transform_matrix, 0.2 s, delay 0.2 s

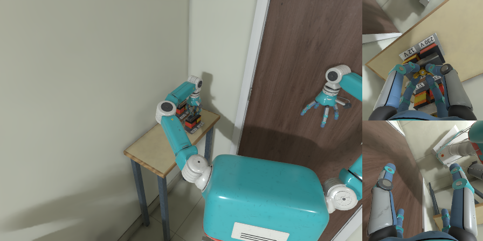R 416 -245 307, 0 0 -100, 0 100 0, 126, tips 0 -73 123, 72 0 123, 0 72 123, -72 0 123. L 567 374 107, 0 0 -100, -98 19 0, 21, tips 0 17 123, 17 0 123, 0 -17 123, -18 0 123. Base. Camera -582 185 986, 76 18 -63, 22 -97 0
right matrix: -1.000 -0.001 -0.002 0.416 -0.001 1.000 0.001 -0.245 0.002 0.001 -1.000 0.307; gripper: 0.126; thumb: 0.000 -0.073 0.123; index: 0.072 0.000 0.123; middle: 0.000 0.072 0.123; ring: -0.072 0.000 0.123
left matrix: -0.194 -0.981 -0.001 0.567 -0.981 0.194 0.005 0.374 -0.004 0.002 -1.000 0.107; gripper: 0.021; thumb: 0.000 0.017 0.123; index: 0.017 0.000 0.123; middle: 0.000 -0.017 0.123; ring: -0.018 0.000 0.123
base: 0.000 0.000 0.000

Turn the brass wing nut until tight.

right matrix: -1.000 -0.001 -0.001 0.416 -0.001 1.000 0.001 -0.246 0.001 0.001 -1.000 0.307
left matrix: 0.012 -1.000 -0.007 0.567 -1.000 -0.012 0.006 0.373 -0.006 0.007 -1.000 0.114; gripper: 0.020; thumb: 0.000 0.016 0.122; ring: -0.017 0.000 0.123
